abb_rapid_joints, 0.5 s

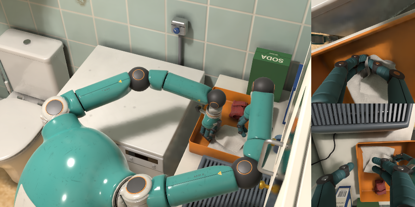R joints 121 70 -72 77 102 -104 -80, 577 -285 1021, 0 -1 -100, -44 90 0, 42, tips 0 -30 146, 12 29 146, -12 29 147. L joints 129 13 -96 51 -70 84 64, 552 -103 870, 1 8 -100, 100 3 1, 0, tips 0 17 143, 12 1 145, -12 -1 145. Torso joints 386. Base. Camera -292 -765 2181, 45 53 -72, 74 -67 -3
T_ROB_R: MoveAbsJ [121.1,70.4,-72.5,77.2,102.1,-104.2,-80.0], vmax, fine, tool0;
T_ROB_R: g_MoveTo 41.8;
T_ROB_R: Set_thumb [0.0,-30.3,145.5];
T_ROB_R: Set_index [11.5,28.5,146.4];
T_ROB_R: Set_middle [-11.5,28.7,146.8];
T_ROB_L: MoveAbsJ [129.3,13.4,-95.5,50.9,-70.2,84.2,63.6], vmax, fine, tool0;
T_ROB_L: g_MoveTo 0.4;
T_ROB_L: Set_thumb [0.0,17.3,143.3];
T_ROB_L: Set_index [11.5,1.2,145.1];
T_ROB_L: Set_middle [-11.5,-1.4,145.0];
Set_torso [386.2];
Set_base [0.0,0.0,0.0];

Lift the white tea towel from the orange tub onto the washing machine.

T_ROB_R: MoveAbsJ [121.1,70.4,-72.5,77.1,102.0,-104.2,-80.0], vmax, fine, tool0;
T_ROB_R: g_MoveTo 42.1;
T_ROB_R: Set_thumb [0.0,-30.3,146.0];
T_ROB_R: Set_index [11.5,28.5,146.6];
T_ROB_R: Set_middle [-11.5,29.4,147.1];
T_ROB_L: MoveAbsJ [131.7,12.0,-93.7,43.6,-68.3,88.9,59.9], vmax, fine, tool0;
T_ROB_L: g_MoveTo 0.3;
T_ROB_L: Set_thumb [0.0,-8.3,130.2];
T_ROB_L: Set_index [11.5,22.2,132.2];
T_ROB_L: Set_middle [-11.5,18.7,132.6];
Set_base [0.0,-0.1,0.0];
